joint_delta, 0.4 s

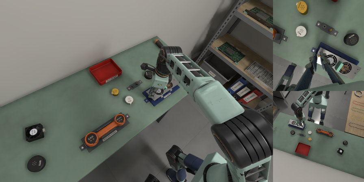R joints -33 36 -61 98 -146 -66 -73, 515 -87 58, 1 0 -100, 58 -81 1, 14. Torso joints 254. Base. Camera 366 335 722, 27 -47 -84, -71 -68 15

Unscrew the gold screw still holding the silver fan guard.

R451586378496604440967500 B500500500
